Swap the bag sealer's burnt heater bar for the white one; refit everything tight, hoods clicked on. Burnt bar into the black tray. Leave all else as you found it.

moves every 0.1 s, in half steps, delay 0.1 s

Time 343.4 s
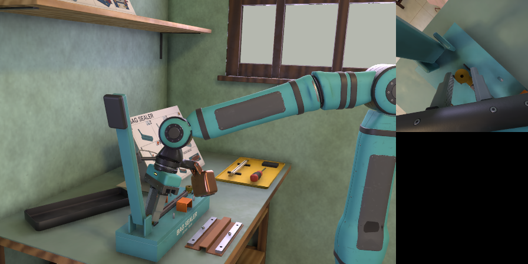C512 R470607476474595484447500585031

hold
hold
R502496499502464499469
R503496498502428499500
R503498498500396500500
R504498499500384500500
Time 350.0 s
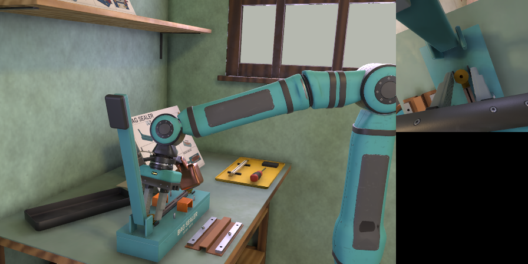C512 R471607475482595475419500558031

R501496502500552503500
hold
hold
hold
R503498498502464499469
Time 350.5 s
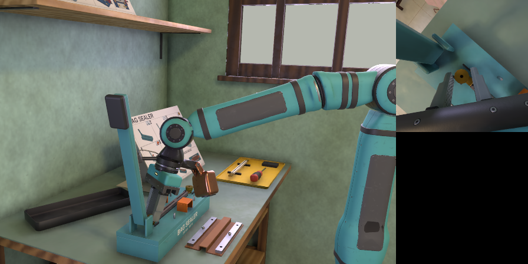C512 R471607476473595484448499585031

R503498498500426497500
R504498499500396497500
R504498499499384498500
R503498500500378500500
R503500500500374500500
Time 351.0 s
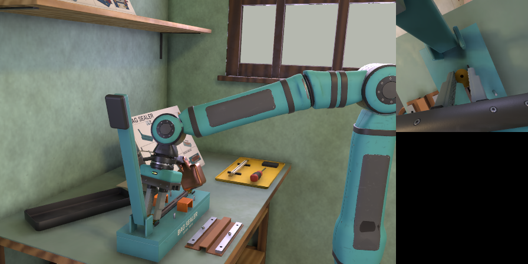C512 R471606475486595473412501548022

R502500499498372501500
R500500500498372501500
R500500500498372501500
R500500500500372503500
R500500500498372501500
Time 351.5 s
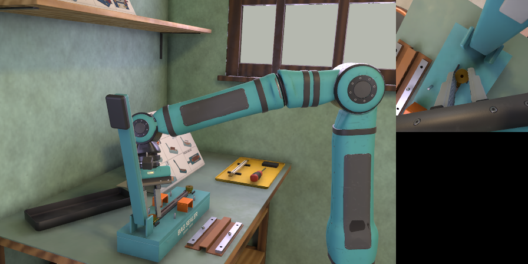C512 R472606475513595472407502463022

R500500500498372501500
R500500500498396501500
R497500500498438501500
hold
hold
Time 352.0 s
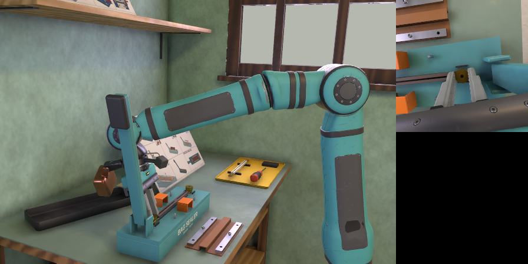C512 R472606476531595493475501403022

hold
R499500498501542504510
R499500498501586504509
R500498500501622502500
R503496500501628502500
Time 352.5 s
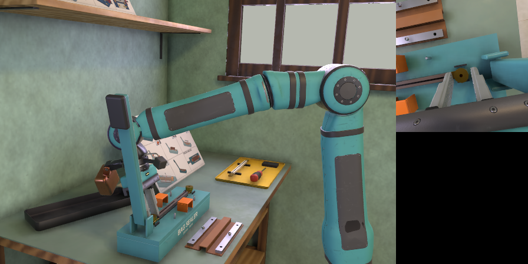C512 R471607475528595487457500410031

R503496500501628502500
R502496499501628502500
R502498499498628501500
R501498502498628501500
R501496502501626502500
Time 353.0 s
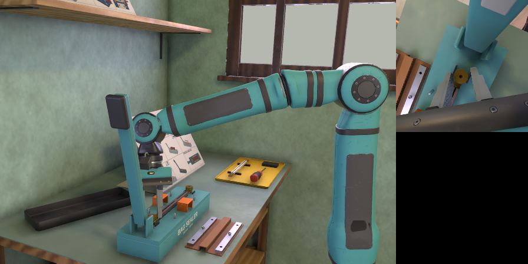C512 R471607475508595471403501476031

R501496502501624502500
R502496499501618502500
R503498500498612501500
R503498500498588501500
R501498502498552501500
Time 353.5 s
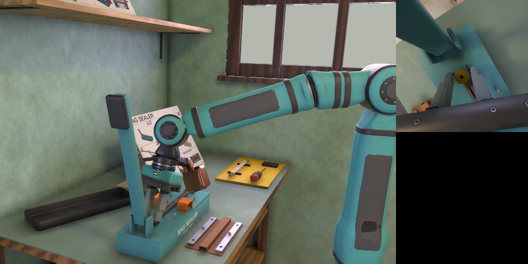C512 R471607475478595479429500571031

R502496499500520500500
hold
hold
R503498500
R503498500500480500469
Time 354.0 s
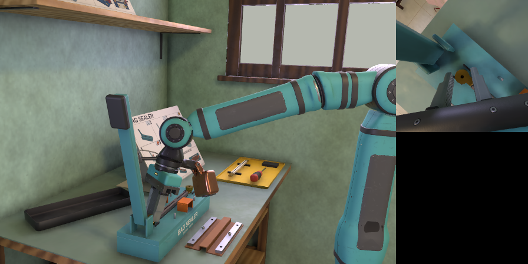C512 R471607475474595484448500585031

R503498500500446500500
R504498499500412500500
R504498499500392500500
R503498500500382500500
R503498500501376502500
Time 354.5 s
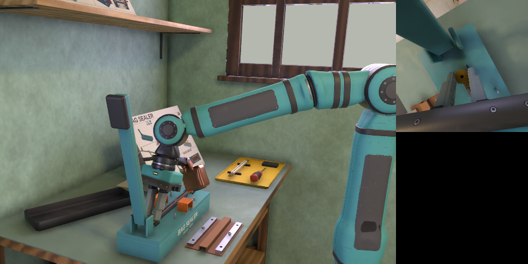C512 R471607475483595474417500555022

R501498502501374502500
R501498502501372502500
R501498502500372503500
R501498502498372501500
R500498503498372501500
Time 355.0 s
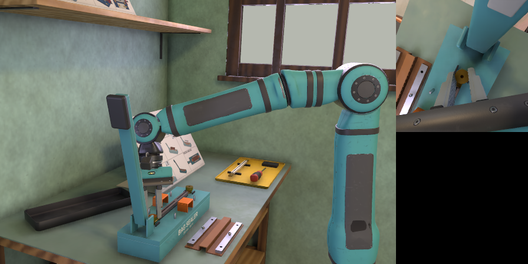C512 R472606475512595472407501463022

R498498501498372501500
R498498501498378501500
R498498501500416503500
R497498500500458503500
R497498500500488503500
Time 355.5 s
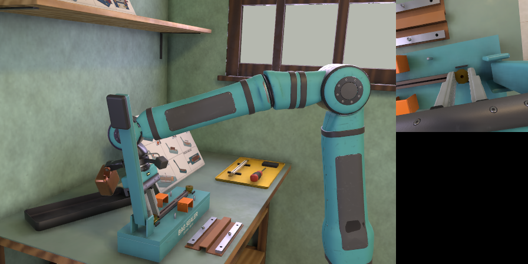C512 R472606475531595492472501404022

hold
hold
R497500500501544504510
R497500500501588504509
R500498500501622502500
